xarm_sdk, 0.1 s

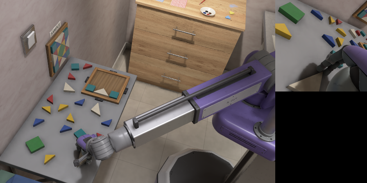R 513 550 21, 0 0 -100, 90 -44 0, 56, tips 15 11 121, 24 82 123, 7 82 123, -8 31 78, -18 32 70. Base. Camera 115 1016 1071, 29 -62 -73, -84 -53 12
arm.set_servo_cartesian([513.1, 549.8, 21.0, 180.0, -0.1, 63.9])
arm.set_gripper_position(510)
arm.move_thumb(14.6, 11.2, 121.5)
arm.move_index(23.9, 81.7, 122.9)
arm.move_middle(6.6, 82.3, 122.9)
arm.move_ring(-8.5, 31.4, 78.3)
arm.move_little(-18.0, 32.3, 70.1)
base.move(0.0, 0.0, 0.0)

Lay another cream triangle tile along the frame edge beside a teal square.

arm.set_servo_cartesian([513.5, 549.9, 18.0, 180.0, -0.2, 63.9])
arm.set_gripper_position(360)
arm.move_thumb(14.6, 21.2, 121.5)
arm.move_index(23.9, 75.7, 122.9)
arm.move_middle(6.6, 71.3, 122.9)
arm.move_ring(-8.7, 30.6, 76.9)
arm.move_little(-17.6, 32.7, 70.6)
base.move(0.1, 0.1, 0.0)
